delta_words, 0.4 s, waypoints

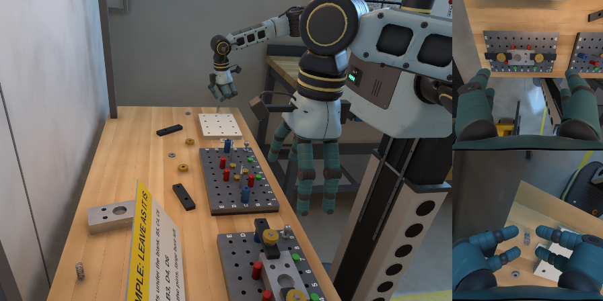R 28 468 1221, 12 99 7, 57 -1 -82, 21, tips 19 -19 110, 19 18 109, -19 19 109, -19 -18 109. L 132 265 398, 0 100 0, -18 0 98, 112, tips 19 66 131, 19 -66 131, -19 -66 131, -19 66 131. Base. Camera 516, 4 50 87, 100 -9 0

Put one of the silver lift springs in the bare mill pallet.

R left 1 down 31 away 1 tipaway 0 close 1i500500500m500500500r500500500 L right 0 B500500500
